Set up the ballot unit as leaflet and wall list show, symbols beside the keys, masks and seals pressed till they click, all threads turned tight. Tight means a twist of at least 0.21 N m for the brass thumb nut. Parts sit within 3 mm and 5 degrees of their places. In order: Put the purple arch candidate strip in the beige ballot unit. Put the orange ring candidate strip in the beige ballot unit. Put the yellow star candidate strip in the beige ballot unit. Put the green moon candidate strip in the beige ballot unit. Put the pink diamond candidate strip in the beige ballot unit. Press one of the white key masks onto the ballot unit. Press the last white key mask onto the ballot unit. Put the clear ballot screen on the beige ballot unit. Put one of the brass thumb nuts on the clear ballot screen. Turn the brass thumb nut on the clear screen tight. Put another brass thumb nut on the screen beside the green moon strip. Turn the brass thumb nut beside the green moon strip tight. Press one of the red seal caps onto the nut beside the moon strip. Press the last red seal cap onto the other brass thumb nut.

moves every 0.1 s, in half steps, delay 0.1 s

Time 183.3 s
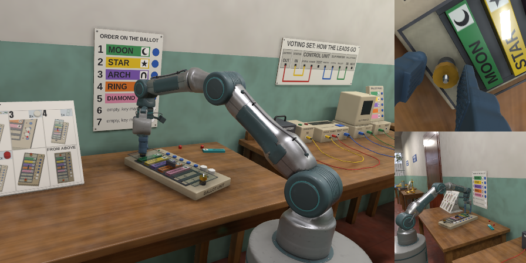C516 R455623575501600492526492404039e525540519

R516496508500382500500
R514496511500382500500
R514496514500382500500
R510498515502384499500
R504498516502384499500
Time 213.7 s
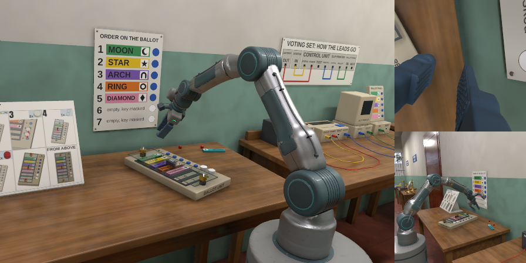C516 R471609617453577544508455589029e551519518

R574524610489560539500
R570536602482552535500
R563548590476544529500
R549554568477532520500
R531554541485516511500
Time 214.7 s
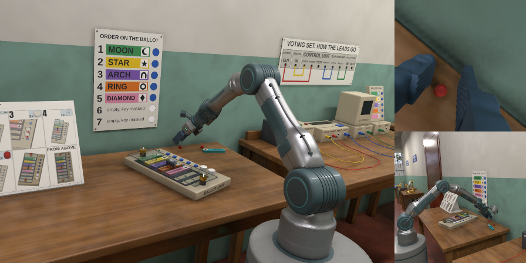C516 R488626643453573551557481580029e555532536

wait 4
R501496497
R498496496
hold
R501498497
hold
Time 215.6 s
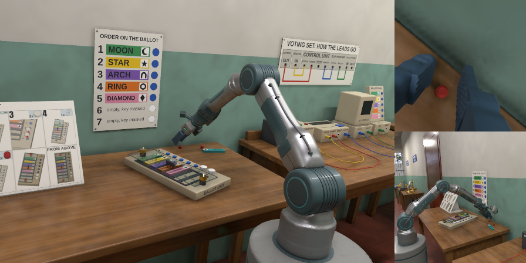C516 R488626643453573551557481580029e555532536

hold
R501506497500500500494
R501516497
R503526496
R504526498
R503520496
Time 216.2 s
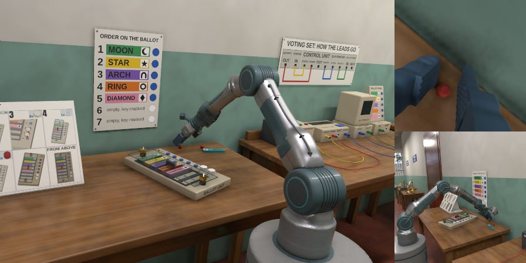C516 R488630643454573551557481580023e554534537

R503512496
R501504497
hold
hold
hold
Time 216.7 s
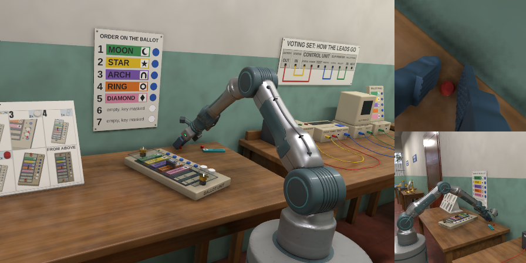C516 R488633643454573551557481580023e554535538

R503498496500500500476
hold
hold
R502496499
R502492499
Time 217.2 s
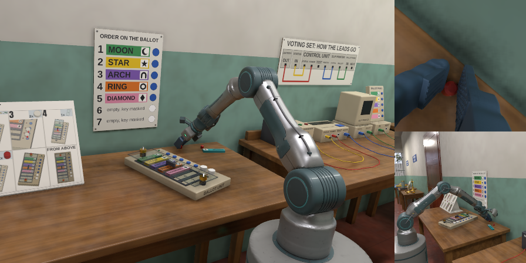C516 R488633643454573550557481580014e554535538

R502486499
R501476497
R501466497
R501464497
R501468497
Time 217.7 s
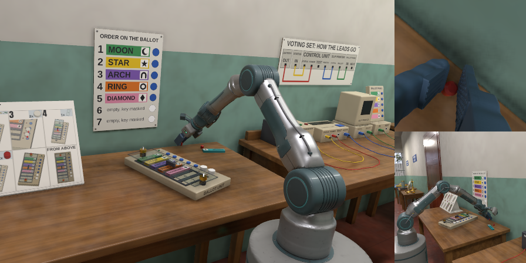C516 R488627643454573551557481580014e555533536

R501480497
hold
R502496499
hold
hold
R501488497
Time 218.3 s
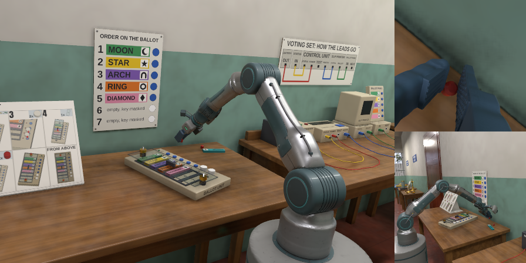C516 R488625643454573550557481580014e555532535

R497474495
R489448481504496503500
R477428462505490502500
R460424433504480503500
R445434408503474501500
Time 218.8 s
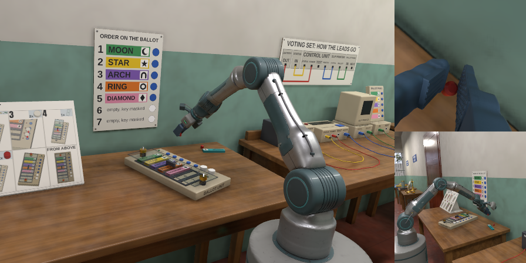C516 R485614638451571550554480582014e556527531

R435452392501472502500
R429462386502470499500
R429474385502470499500
R430480384502470500500
R429486383504472499500
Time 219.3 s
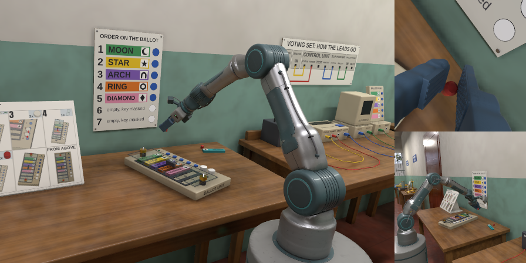C516 R467604608439570537530478593014e555515515

R430492384504472500500
R433504389504474498500
R441516401502478498500
R460532431500484498500
R482542464498492498500
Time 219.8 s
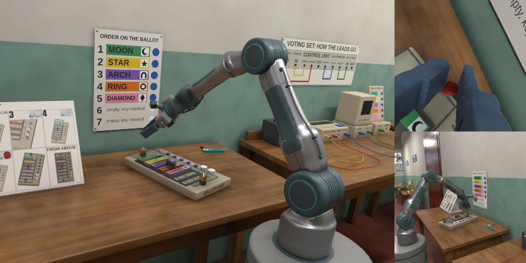C516 R452606584434570528512474596014e551512507

R498536488
R503522496
R502506498
hold
hold
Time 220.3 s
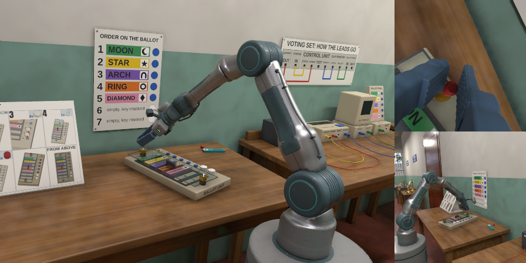C516 R450613582434571525510475596014e548514508

hold
hold
hold
R504498501
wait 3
R504500499
R504502499500498500500
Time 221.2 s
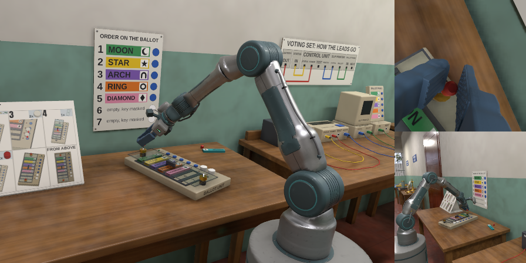C516 R450613582434571526510475596014e548514508

R504506501
R502508500
R502508498
R502506498
hold
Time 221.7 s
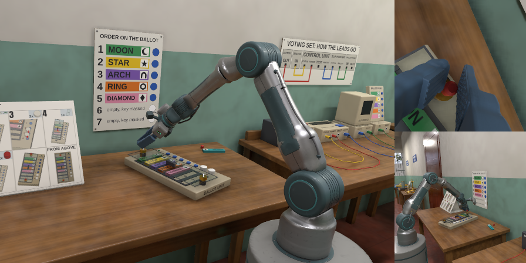C516 R450615582434571525509475596014e547515509

hold
hold
R502498498
R502502498
R502508498
R504510501
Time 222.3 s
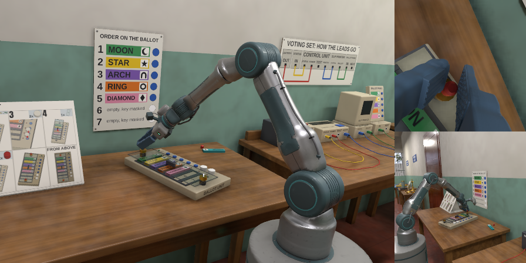C516 R450616582434571525509475596014e547515509

R504512499
R504514499
hold
hold
R504508501
R504504501
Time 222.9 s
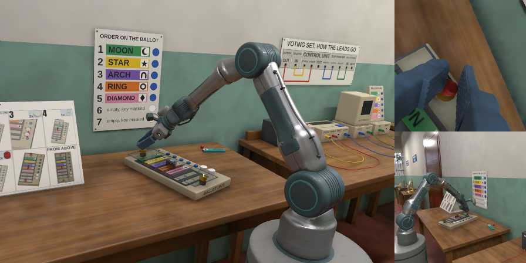C516 R450616582434571525509475596014e547515510

R504498501
R504492501
hold
hold
hold
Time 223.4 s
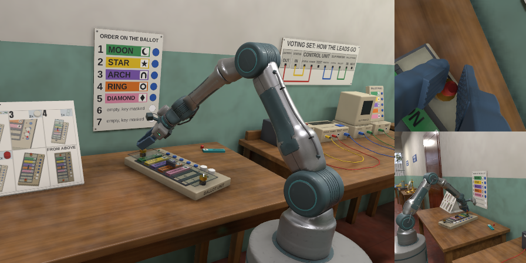C516 R450616582434571525509475596014e547515509

R504494501
R504496501502500500510
R504496501502500500508
hold
hold
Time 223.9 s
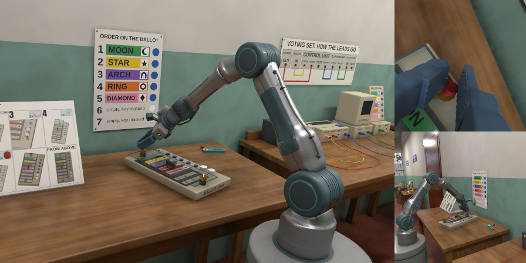C516 R450616582434571525509474596019e547515509

R502496498
R502494498
R502490500
R502480500
R505468505500502502507
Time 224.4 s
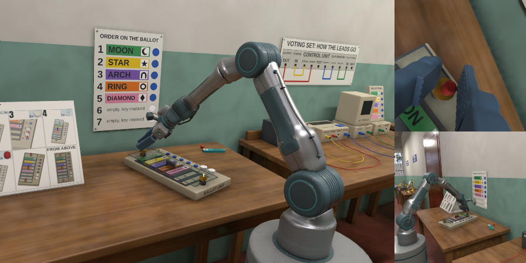C516 R450615582434571525509474596022e547515509

R525452524502506502500
R548446549504512503500
R573456576502518500500
R590478595500524498500
R598496604498526496500
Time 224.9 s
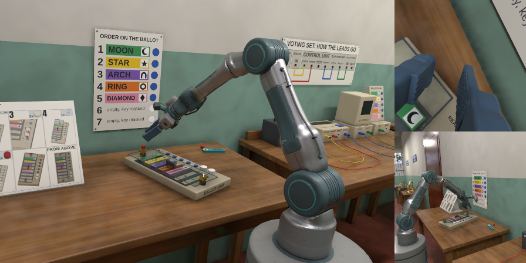C516 R458606591435570531517473595029e553512508

R600502605496526496500
R600506605494526496500
R601512604494526496500
R599514603495524495500
R599518602495524495500
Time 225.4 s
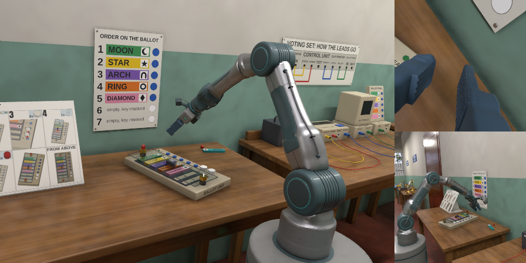C516 R483607618445573541536477590029e560515518

R598522601495524495500
R598530600494524493500
R591542592493522492500
R580554583493520492500
R557560556493514494500
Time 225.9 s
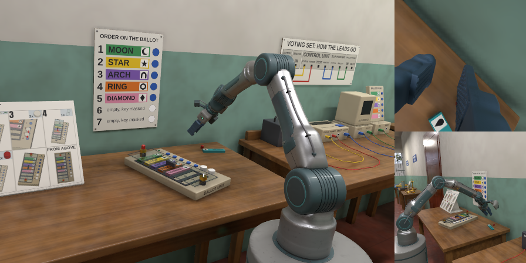C516 R509616645459579546553480582029e565527535

R532556531496508497500
R512540510499504498500
R504524503
R501510497
R500502496500500500500
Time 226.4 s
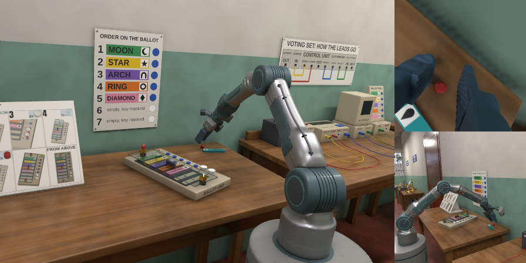C516 R515627652463581545557481580029e566533541

hold
R499496498
hold
R499502498500500500494
R501512497
R500520496
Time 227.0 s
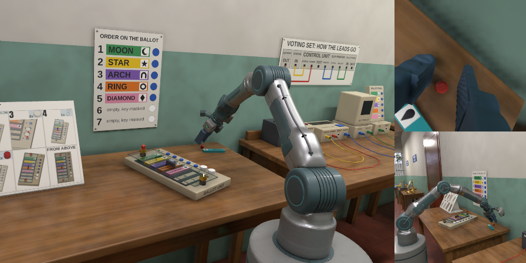C516 R515627652463581545557482580029e566533541

R500524496
R500522496
R501516497
R501508497
hold
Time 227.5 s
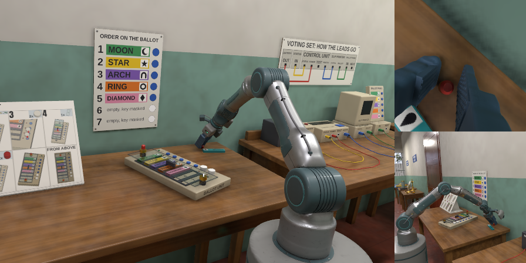C516 R515633652463581545557482580023e565535542

hold
hold
R499498498500500500476
hold
hold
R501496497
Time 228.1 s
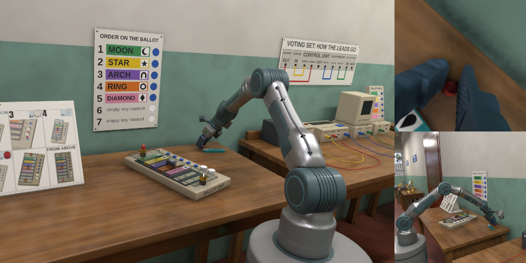C516 R515634652463581545557482580014e565536542

hold
hold
R501494497
R501488497
R501476497
R502464499
